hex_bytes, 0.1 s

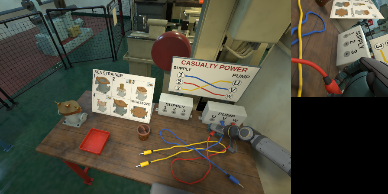R 374 671 407, 16 94 29, -71 -9 70, 14, tips 13 23 104, 18 49 105, 3 50 105. Base. Camera 753, 0 70 72, 100 0 0

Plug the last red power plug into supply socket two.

8789207FC7BB81976FFE2800800800800800800800800800800800800
